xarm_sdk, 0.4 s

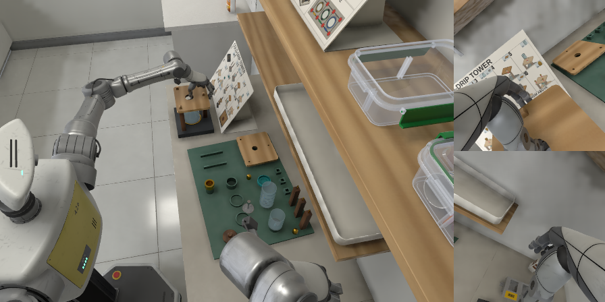R 658 -169 529, 0 0 -100, 100 0 0, 104, tips 9 -10 133, 25 112 135, 7 113 135, -11 113 131. L 400 815 176, 0 -1 -100, -98 -18 0, 68, tips 12 -8 134, 26 -92 136, 7 -92 135, -11 -47 60. Base. Camera 510 -342 1200, 1 62 -78, 100 -1 0
right.set_servo_cartesian([657.6, -169.5, 528.8, -179.8, 0.1, 90.0])
right.set_gripper_position(850)
right.move_thumb(8.8, -9.9, 133.1)
right.move_index(24.9, 112.2, 134.9)
right.move_middle(6.5, 112.7, 135.3)
right.move_ring(-11.4, 113.1, 131.3)
left.set_servo_cartesian([400.0, 815.1, 175.7, 179.9, -0.3, -79.5])
left.set_gripper_position(554)
left.move_thumb(11.6, -7.9, 133.9)
left.move_index(25.7, -91.7, 135.6)
left.move_middle(7.2, -91.6, 135.2)
left.move_ring(-10.7, -46.9, 60.2)
base.move(0.0, 0.0, 0.0)

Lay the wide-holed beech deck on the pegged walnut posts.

right.set_servo_cartesian([657.3, -169.7, 529.0, -179.8, 0.0, 90.0])
left.set_servo_cartesian([400.1, 814.5, 194.5, 179.8, -0.3, -79.5])
left.set_gripper_position(669)
left.move_thumb(10.6, 0.3, 133.9)
left.move_index(25.7, -99.5, 135.7)
left.move_middle(7.3, -100.2, 135.3)
left.move_ring(-10.7, -44.9, 65.2)
base.move(-0.1, 0.2, 0.0)
